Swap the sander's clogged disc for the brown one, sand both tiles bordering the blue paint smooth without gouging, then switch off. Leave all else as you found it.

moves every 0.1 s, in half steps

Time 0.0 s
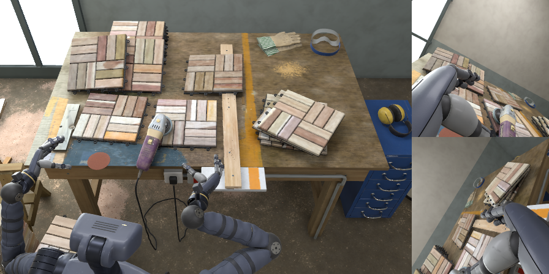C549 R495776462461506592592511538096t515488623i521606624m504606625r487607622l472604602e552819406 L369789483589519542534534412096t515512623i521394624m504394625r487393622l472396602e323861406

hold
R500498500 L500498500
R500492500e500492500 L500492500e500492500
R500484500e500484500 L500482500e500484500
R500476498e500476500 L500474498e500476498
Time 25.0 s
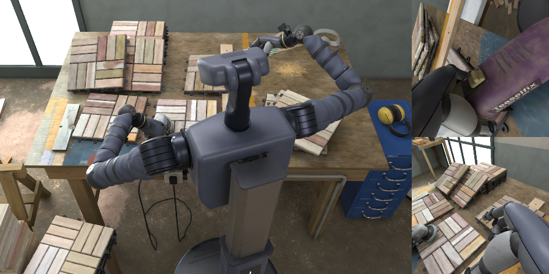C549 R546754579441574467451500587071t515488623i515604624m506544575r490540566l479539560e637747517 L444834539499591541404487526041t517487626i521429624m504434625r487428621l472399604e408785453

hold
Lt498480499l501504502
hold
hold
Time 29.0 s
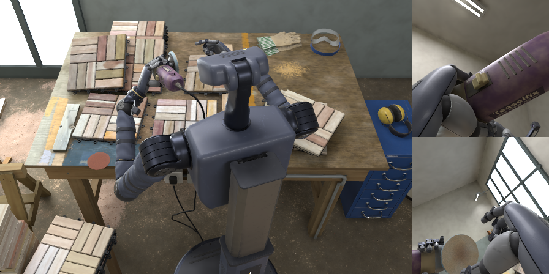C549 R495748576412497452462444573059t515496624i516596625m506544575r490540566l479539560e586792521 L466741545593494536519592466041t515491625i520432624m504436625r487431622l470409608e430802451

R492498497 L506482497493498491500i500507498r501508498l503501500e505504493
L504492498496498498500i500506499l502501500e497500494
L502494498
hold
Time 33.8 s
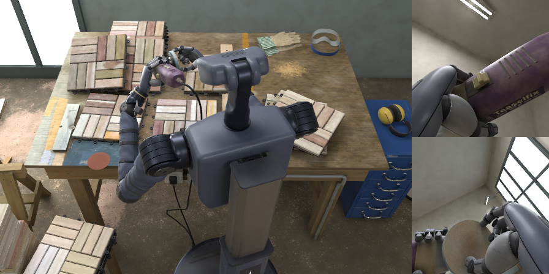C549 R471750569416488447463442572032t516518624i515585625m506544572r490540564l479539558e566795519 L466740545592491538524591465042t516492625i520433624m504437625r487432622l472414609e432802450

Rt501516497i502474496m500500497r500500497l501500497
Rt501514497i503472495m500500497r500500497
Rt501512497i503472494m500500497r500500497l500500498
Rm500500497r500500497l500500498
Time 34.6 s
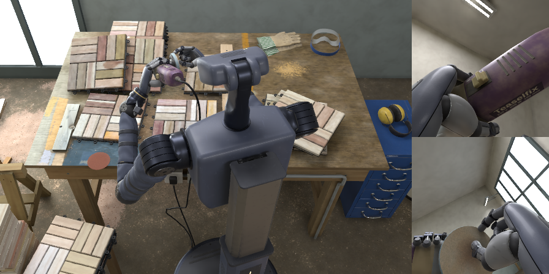C549 R471749570416488448464442573006t517539620i516575625m506544565r490541558l479540552e566795519 L466740545592491538524590463042t518492625i520433624m504437625r487433622l472418609e431802449

Rm500501498r500501499l500501499
Rr500501499l500501499 Ll500502500
hold
Rr500501499l500501499
Rr500502499 Ll501502500
hold
hold
Ll501503500
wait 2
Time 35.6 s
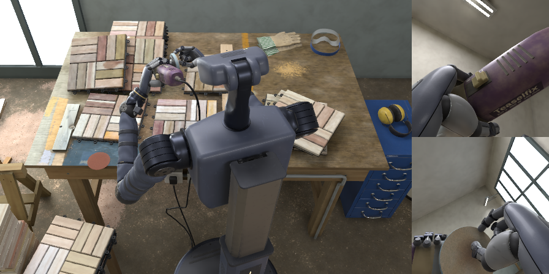C549 R471749570416488448464442573007t517538620i516575625m506545563r490543556l478542551e566795519 L466740545592491538524590463043t519492625i520433624m504437625r487433622l472422609e431802449

Ll500503500
hold
hold
hold
Ll501503500
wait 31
Rt500498501i502481496l500500501
Rt499485505i500495501m500499504r500498503l501499503
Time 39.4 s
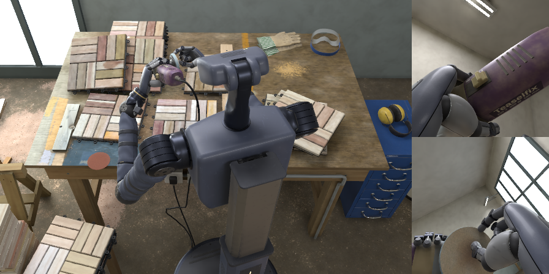C549 R471749570416488448464442572008t517537620i516575625m506545563r490543556l478542551e566795519 L466740545592491538524590463043t519493625i520433624m504437625r487433622l472423609e431802449

Rt498470506i499514502m500499509r500497507l501497505
Rt498463503i499522500m500500508r500497509l501498507
Rt499471500i500520499m500500506
Ri500516498m500500504r500500504l500500504 Lt502473499r501506498
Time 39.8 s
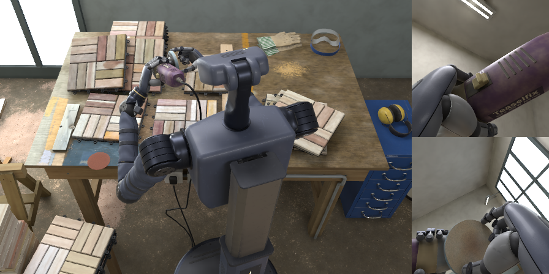C549 R470750568416488447462442572057t515500625i515598626m506544572r490540565l479540558e566795519 L466740545592491538524591465043t515492625i520433624m504436625r487431622l472421608e432802450

Rt500493499i500510498
Ri500500499
Rt500498500i500496501
R506498499
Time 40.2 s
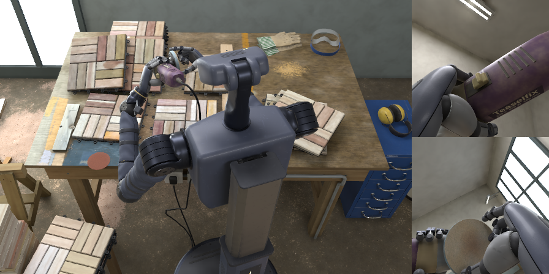C549 R470750568416488446462442572062t515495624i515600625m506544574r490540566l479539559e566795519 L466740545592490538524591465043t516492625i520433624m504436625r487432622l472421608e432802451

R510498501
R516498504i500498500
R520498504t500501500i500499500 Lt503473499r501505499l500505501
R519498506
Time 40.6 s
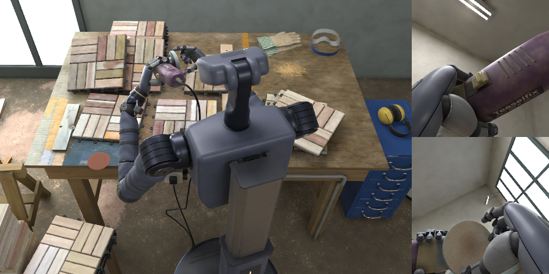C549 R474750570416488446462442572061t515495625i515598626m506544574r490540566l479539559e568795519 L466740545592490538524591466043t516492625i520433624m504436625r487431622l472421609e432802451

R518496504
R510496501
hold
hold
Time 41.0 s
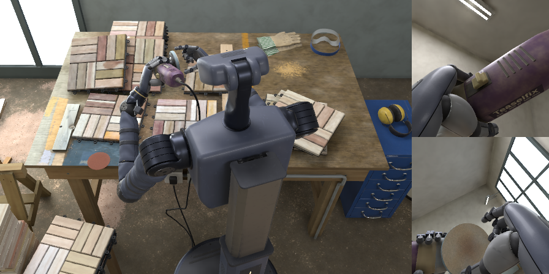C549 R475750571416488446462442572060t515496625i515598626m506544574r490540566l479539559e569795519 L466740545592490538524591466043t517492625i520433624m504436625r487432622l472421609e432802451

R495502489496502500500t500501500i500499500
R490504485494502497500t500505501i500495501
R487502486t501500500i499500500
R489500491t500507501i500494501m500500499r500500499l500500499
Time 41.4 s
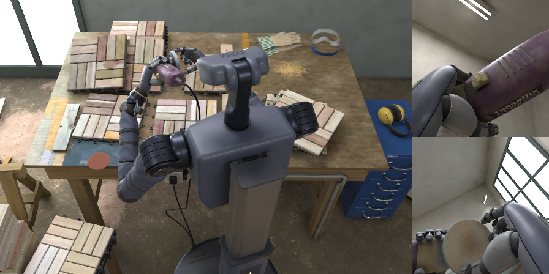C549 R473751569416488447462444574057t515498625i515596626m506544574r490540566l479539559e569796518 L466740545592490538524591466043t517492625i520433624m504436625r487432622l472421609e432802451

R489500491t500512501i500488501m500500497r500500497l500500497
R491500491t500516501i501484501l501500497
R495498491500500500500t500494499i500504499m500500501r500500501l500500501
Ri500509498l500500502
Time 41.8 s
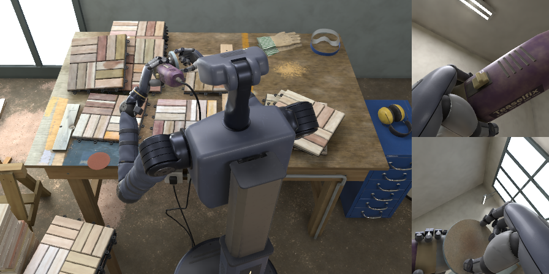C549 R471751568415488448463444574047t515506626i515590626m506544573r490540564l479539558e568796518 L466740545592490538524591465043t517492625i520433624m504437625r487432622l472421609e432802450

Ri500512498
Ri500509498l500500501
Rt500502500i500497500
Rt500508501i500488502m500500498r500500499l501500499
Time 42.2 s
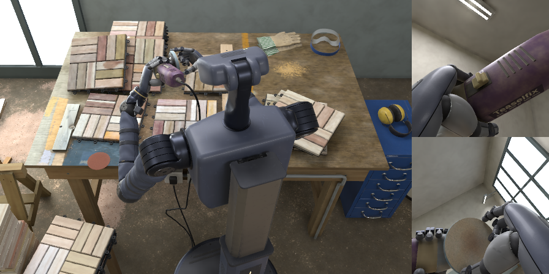C549 R471751568416488448462444574058t515498625i515599625m506544574r490540566l478539559e568796518 L466740545592490538524591465043t517492625i520433624m504437625r487432622l472421609e432802451

Rt500509501i500487502m500500497r500500498l501500498
Rt500506501r500500497
hold
Rm500500499l500500499
Rt500506500
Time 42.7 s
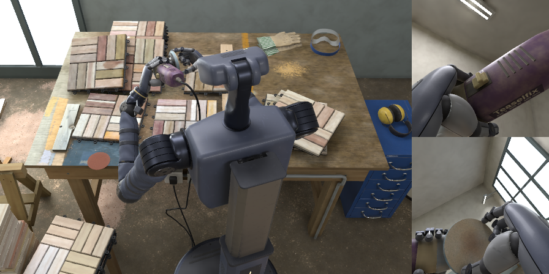C549 R471751568416488448463444574055t515500625i515596625m506544571r490540563l479539557e568796518 L466740545592490538524591465043t517492625i520433624m504437625r487432622l472422609e432802450

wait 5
Lr500505499l501504500
hold
hold
R500498496
Lr500504499
hold
hold
Rt500503501i500496501
Rt500499500i500499500
Rt500498500i500501500
Rt500497500i500502500
R502498496
R506498499
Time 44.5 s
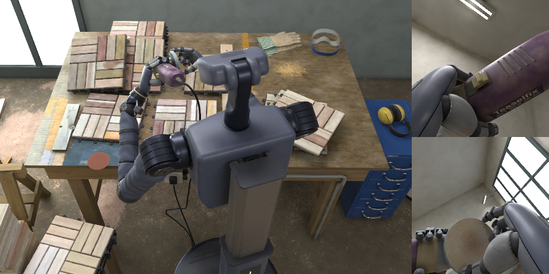C549 R471751568416488448462444574059t515498625i515600625m506544571r490540563l479539557e568796518 L466740545592490538524591465043t517492625i520433624m504437625r487432622l472422609e432802450

R512498501
R518498504
R519498506t500499500i500499500m500500501r500500501l500500501
R519498506m500500502r500500502l500500502
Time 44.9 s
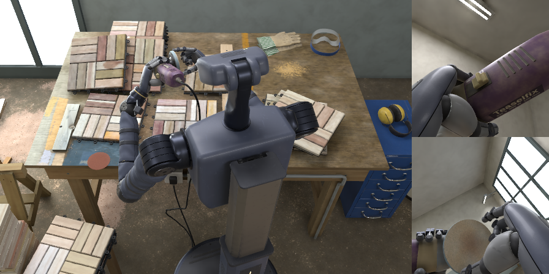C549 R474751569416488448462444574059t515497625i515599625m506544571r490540563l479539557e569796518 L466740545592490538524591465043t517492625i520433624m504436625r487432622l472421609e432802451

R516496504m500500503
Rt500499499r500500502
Rl500500501
R502498496m500500501
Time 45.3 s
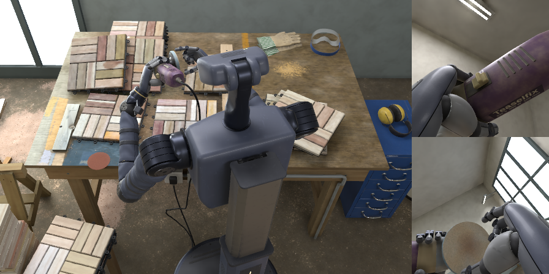C549 R475751570416488448462444574060t515496624i515598625m506544574r490540565l479539559e570796518 L466740545592490538524591466043t517492625i520433624m504436625r487432622l472421609e432802451

hold
R498500496500500502500t500501500i500499500
R491502491500500504500e494504497
R485502488e493504495
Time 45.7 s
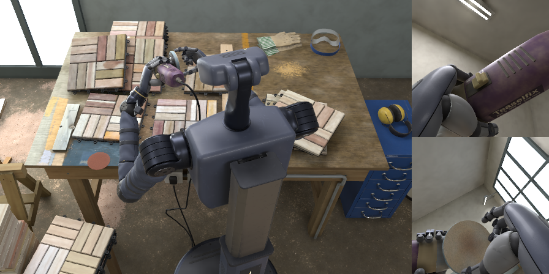C549 R474751569416486448463444574059t515497624i515597625m506544574r490540566l479539559e569796518 L466740545592490538524591465043t517492625i520433624m504436625r487432622l472421609e432803451

R487498490e493502495
R489498491e492500497
R491498491 Lt503473499
R493498493
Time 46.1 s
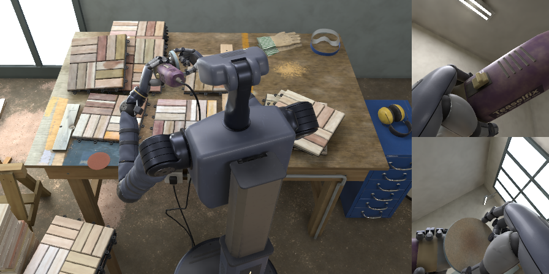C549 R471751568416486448463444574059t515497624i515597625m506544574r490540566l479539559e568796517 L466740545592490538524591466043t517492625i520433624m504436625r487432622l472421609e432802451

hold
R498498496500500500500
R500498496t500502501i500498501
Rt500501500i500497500
Rt500503500i500496500
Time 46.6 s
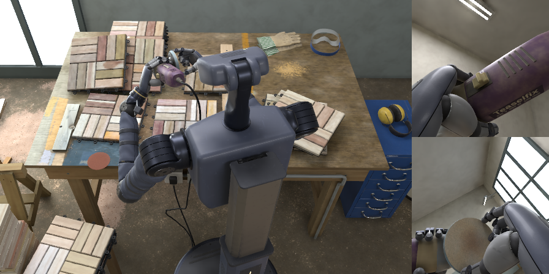C549 R471751568416486448464444574057t515498625i515597625m506544574r490540566l479539559e567796517 L466740545592490538524591466043t517492625i520433624m504437625r487432622l472421609e432803450

Rt500509501i500491501m500500499
Rt501521500i501479501m500500497r500500498l500500498
Rt500499500i500498501m500500501r500500501l500500501
Rt500496499i500502499m500500501
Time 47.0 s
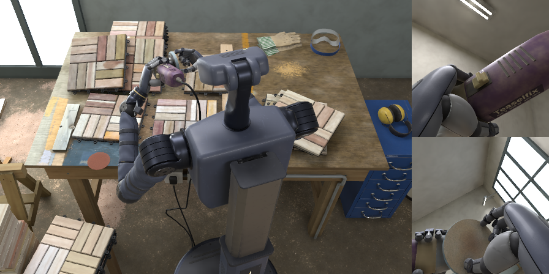C549 R471751568416486448464444574044t515508625i515590626m506544573r490540565l478539559e567796517 L466740545592491538524591465043t517492625i520433624m504437625r487432622l472422609e432802450

Rt500496500i501498500m500500501r500500501l501500501 Lt500473499r501504499
Rt500496499i501501499m500500501
Rt500502500i500498500m500500501
Rt500505500i500494501m500500499r500500499l500500499
Rt500514500i500486501m500500497r500500497l500500497
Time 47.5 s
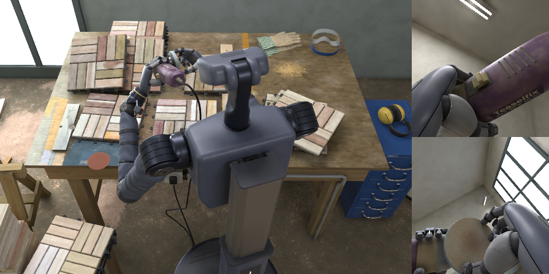C549 R471751568416486448464444574047t515506625i515591626m506544574r490540565l479539559e567796517 L466740545592490538524591465043t516492625i520433624m504437625r487432622l472421609e432802450

Rt501518499i501481500
Rt501524497i502472498m500500497r500500497
Rt502525495i503466495m500500497r500500497l501500498
Ri503469495m500500497l501501498
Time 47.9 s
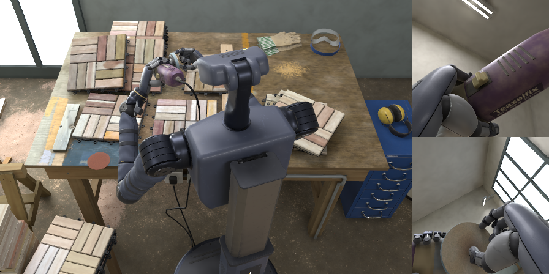C549 R471751569415486449465444575014t517533621i515581626m506544570r491540562l479539556e567796517 L466740545592491538524590464043t519493625i520433624m504437625r487432622l472423609e432802450

Rt501503499i502479497m500500497r500500497l501501498
Rt500501499i502476495m500500497r500500497l500500498
Rt500500499i502476495m500500497l500500498
Rt500503499i502475495m500500497r499501497l500500498
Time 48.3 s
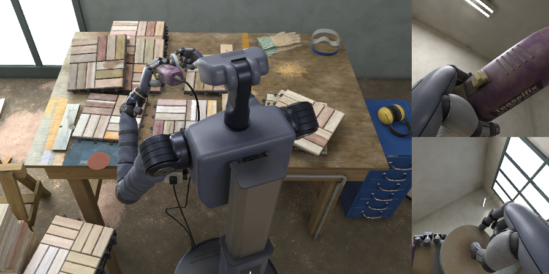C549 R471751569415485449465444575009t517537620i515578626m506544566r491540559l479540553e567796517 L466741545592491538524590463043t519493625i520433624m504437624r487433622l472424609e431802449

Rm500500497l500501498
hold
Rm500501498r500501499l500501499
Rr500502499l500501499
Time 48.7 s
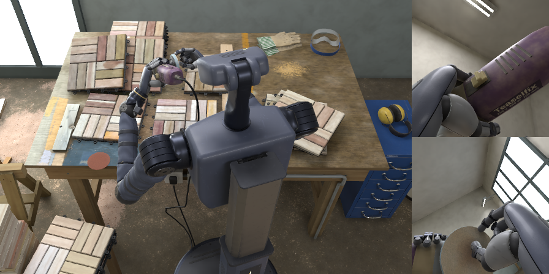C549 R471751569415485449465444575007t517538620i515576626m506544563r490541557l478541552e567796517 L466741545592492538524590463043t519493625i520432624m504437624r487433622l472424609e431802449

Rm500501499
Lr500502499l500502500
hold
Rr500501500
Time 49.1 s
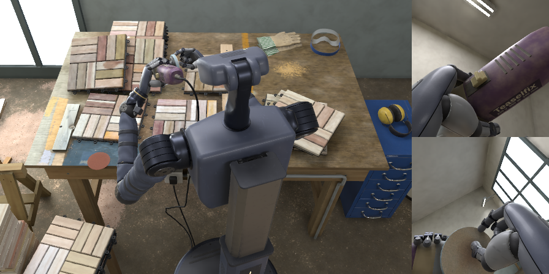C549 R471751569415485449465444575007t517538620i515575626m506545563r490542556l478542551e567796517 L466741545592492538524590463043t519493625i520432624m504437624r487433622l472425609e431802449

hold
hold
Lr501503499l501503500
hold
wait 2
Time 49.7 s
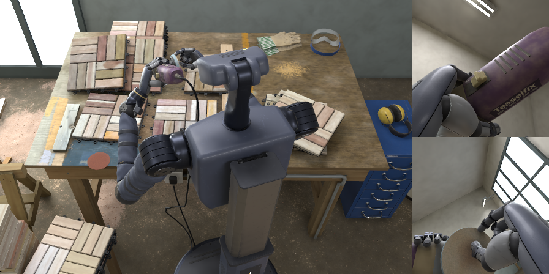C549 R471751569415485449465444575007t517538620i515574626m506545563r490543556l478542551e567796517 L466741545592492538524590463044t519493625i520432624m504437624r487433622l472426609e431802449

hold
hold
Ri500498500 Lt502472499r501506499
Rt498467503i498533501m500499512r500497510l501497509
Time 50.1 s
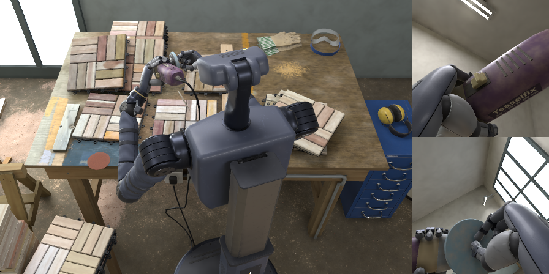C549 R471751568416486448463444574000t517538620i518554621m506545563r490543556l478542551e567797517 L466740545592491538524591465044t516493625i520432624m504437625r487431622l472423609e432802451

Rt498470498i498531497
Rt499484502i499518502m500499508r500498507l500498506 Lt504472499r500506498l500504500
Rt501514499i501488498m500500499r500501499l500501499
Rt502525494i503476493r500500497l501500497
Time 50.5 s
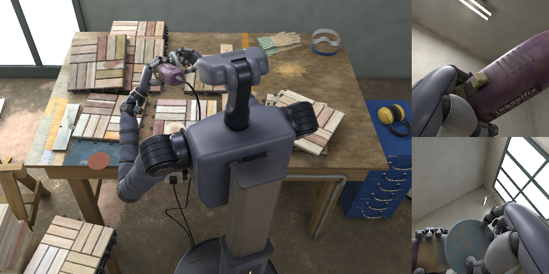C549 R471751568416486448463444574030t516517623i516579623m506543573r490540564l479539558e567796517 L466740545592490538524591466044t516493625i520432624m504437625r487432622l472424609e432802451

Rt502522491i503477490m500500497r500500497l501501497 Lt505472498l499504500
Rt501512493i501489493m500500497r500500497l501501498
Rt498485500i498509500m500500504r500500502l500500502
Rt500496492i500503495r499501504l500499503
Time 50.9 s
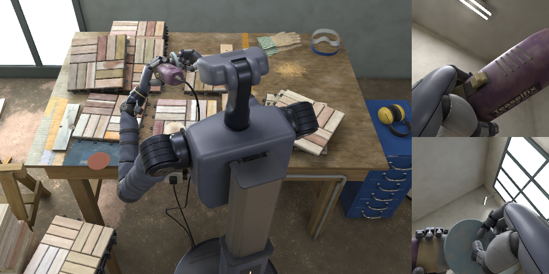C549 R471751568416486448463444574000t517536615i518558614m506543570r490541561l479540556e567796517 L466740545592490538524591465042t518492625i520432624m504437625r487432622l472424609e432802451

Rt499490491i499512496r499501504 Lt504474499i500509497m500506497l500505500
Rt499490492i499515496r500500502l500500502
Rt497484504i497522508
Rt497485509r500499501
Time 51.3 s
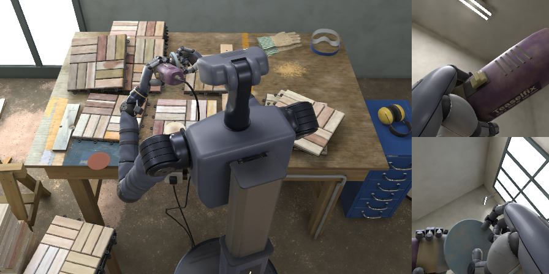C549 R471751568416486448463444574024t516521608i516577612m506543574r490541565l479539559e567796517 L466740545592490538524591465043t518492625i520432624m504437624r487432622l471424609e432802451

Rt499496503i500499496
Rt499495500i500500498 Lt505473499i500509498
Rt500494506i500509509
Rt499482512i500520514
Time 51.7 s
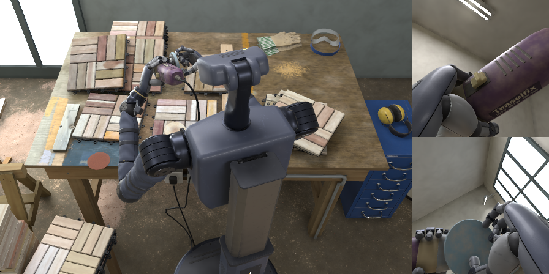C549 R471751568416486448463444574037t514512614i515584617m506543574r490540566l479539559e567796517 L466740545592490538524591465043t518492625i520432624m504437624r487432622l471424609e432802451

Rt500485510
hold
Rt502496500
hold
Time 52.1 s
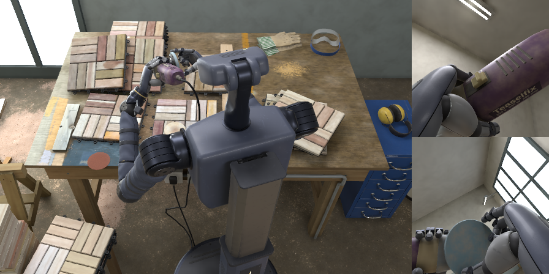C549 R471751568416486448463444574059t515497624i516598626m506543574r490540566l479539559e567796517 L466740545592490538524591465043t519492625i520431624m504437624r487432621l471424609e432802451

Rt500498500i499500500
R506498499
R510498501
R516498502
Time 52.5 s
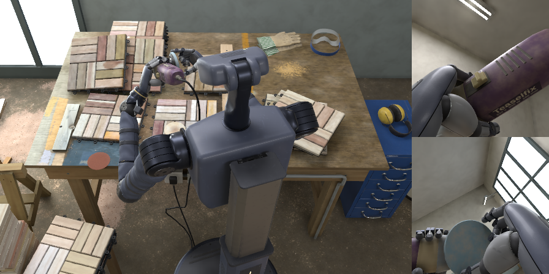C549 R472751568416486448463444574061t515495624i515598626m506543574r490540566l479539559e568796517 L466740545592490538524591465043t519492625i520431624m504437624r487432621l471424609e432802451

R518498504
R520498504
R520496504
R512498501
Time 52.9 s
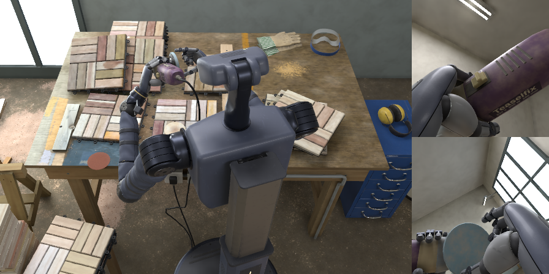C549 R475751570416486448463444574061t515495624i515598626m506543574r490540566l479539559e570796517 L466740545592490538524591465043t519492625i520431624m504437624r487432621l471424609e432802451

hold
hold
R493502491494500499500t500502500i500499500
R485506488490500497500t500504501i500497501
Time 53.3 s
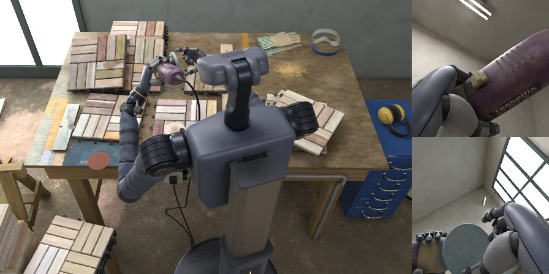C549 R475752570416486448463445575060t515495624i515598626m506543574r490540566l479539559e570797517 L466740545592490538524591465043t519492625i520431624m504437624r487432621l471424609e432802451

R485504488t500511502i500490502m500500498r500500498l500500498
R489500489t500503500i500498500m500500499r501500500l500499500
R489498491t500509501i500492501m500500498r500500498l500500499
R489498493t501515500i501486501m500500497r500500497l501501498
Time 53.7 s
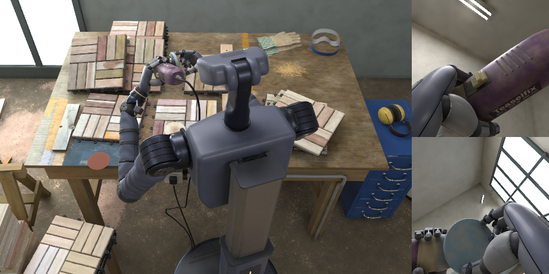C549 R472752568416485449463448577050t515503625i515592627m506543573r490540565l479539559e569797516 L466740545592490538524591465043t519492625i520431624m504437624r487432621l471424609e432802451

Rt500494499i500505498m500500501r500500501l500500501 Ll501505500
R499498494500498500500i501508498r500500502
Rt499491499i500510498
Rt500496499i500504499
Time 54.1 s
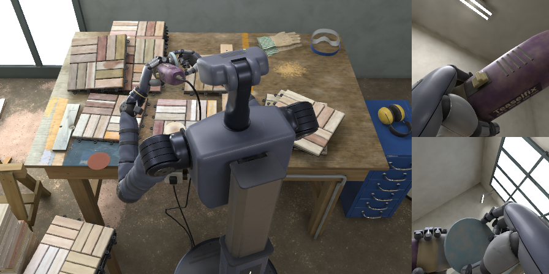C549 R471752568416485448462448577056t515499625i515596626m506543574r490540566l478539559e568797516 L466740545592490538524591466043t519492625i520431624m504437624r487432621l472424609e432802450

R500498496t500499500
Rt500506501i500492501m500500499r500500499l501500499
Rt501517501i501482502m500500497r500500497l501500497
Rt501528499i501471500
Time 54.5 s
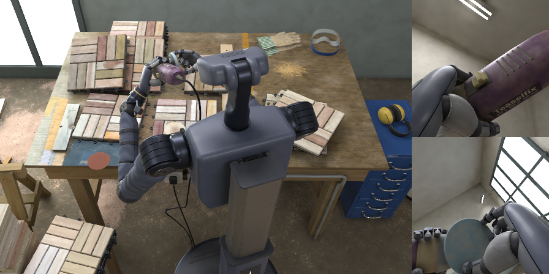C549 R471752568416485449463448577043t515509626i515590627m506544572r490540564l479539558e568797516 L466740545592490538524591465043t520492625i520431624m504437624r487433621l472425609e432803450

Rt502531496i502466497m500500497r500500497
Rt501519497i502473497m500500497r500500497l501501497 Lt497473499r501504499l501504500
Rt499480500i500509499m500500503r500500503l500500503
Rt499471501i500513498r500501503l500500502
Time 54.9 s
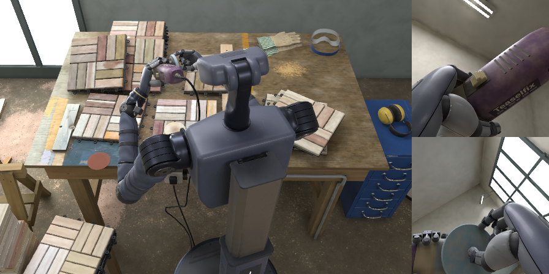C549 R471752568415485449463448577028t516521625i516585626m506543571r490540563l479539557e568797516 L466740545592491538524590464043t519493626i520431624m504437624r488433621l471426609e431802449

Rt499475500r500500504l500500504
Rt500493500i500499500l500500501
R502498496t500507500i500488501m500500499r500500499l500500499 Lt502472499l501504500
Rt501518500i501478500m500500497r500500497l500500497
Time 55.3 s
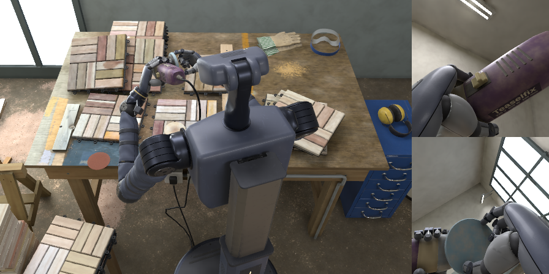C549 R471752568416485449463448577043t515509624i515591625m506543573r490540565l479539559e568797516 L466740545592491538524591465044t517493625i520431624m504437624r488432621l472424609e432802450

Rt501528497i502468497l501500497
Rt502527495i503465495m500500497r500500497l501501497 Lt499472499
Rt501517496i502470495m500500497r500500497
Rt501506498i502475495m500500497l500500498
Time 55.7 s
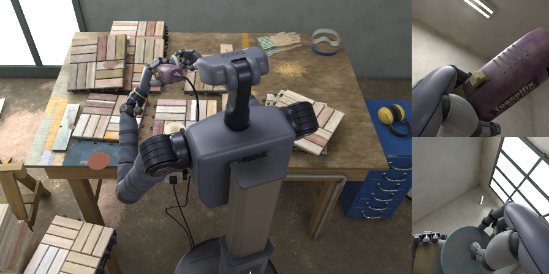C549 R471752569415484449464448577008t517537620i516577625m506544569r490540561l479540555e568797516 L466740545592491538524590463044t520493626i519431624m504438624r488434621l472427609e431802449

Rt500498501i502480496m500500497r500500497l500500498
Rm500500497l500500498
Rt500497501i502482496m500500497r500501497l500501498
Ri501482496m500500497l500501498
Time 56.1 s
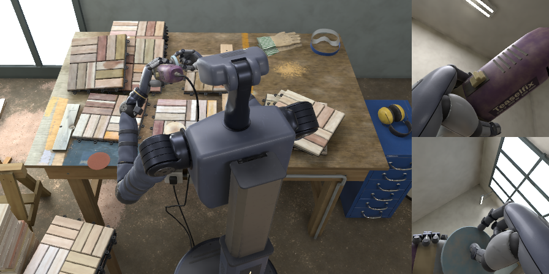C549 R471752569415484450464448577011t517534621i517577625m506544566r491541558l479540553e568797516 L466740545592491538524590463044t520493626i519431624m504438624r488434621l472427609e431802449

Rt500499500m500500497
Rm500501498r499501499l500501499
Rr499501499l500501499
Rm500501499
Rr500501499
Ri501483497r500501499
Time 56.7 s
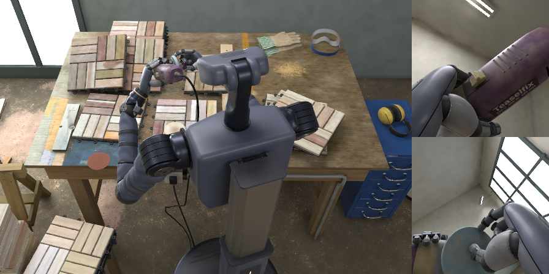C549 R471752569415484449464448577012t517534621i516577625m506545563r490542556l478542551e568797516 L466740545592491538524590463044t520493626i519431624m504438624r488434621l472427609e431802449

hold
hold
Rr500501500
Ri501482496
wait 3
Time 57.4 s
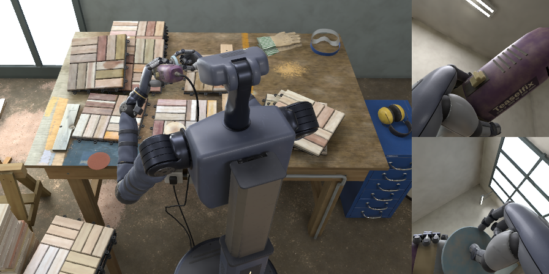C549 R471752569415484449464448577014t517532622i516577625m506545563r490543556l478542551e568797516 L466740545592491538524590463044t520493626i519431624m504438624r488434621l472427609e431802449

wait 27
Rt499496501i501487498r500500499
Rt500502499i502481496
Rt500505499i502478495
Rt501507498i502477495
Ri502477495
Rt500502499
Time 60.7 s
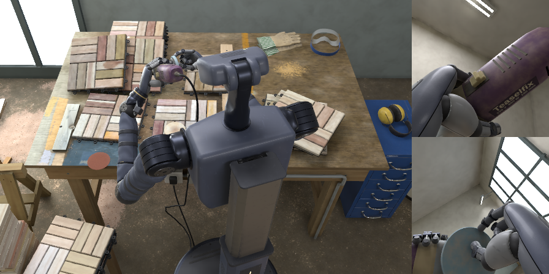C549 R471752569415484450464448577007t517538620i517575625m506545563r490543556l478542551e568797516 L466740545592491538524590463044t521494626i519431624m504438624r488434621l472427609e431802449

hold
Rt500499500 Lr500501500l501502500
hold
hold
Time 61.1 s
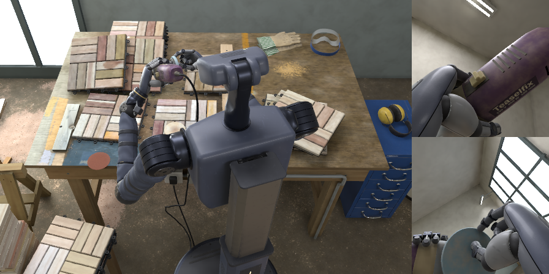C549 R471752569415484450464448577007t517538620i517575625m506545563r490543556l478542551e568797516 L466740545592491538524590462044t521494626i519431624m504438624r488434621l472428609e431802449

hold
hold
hold
hold
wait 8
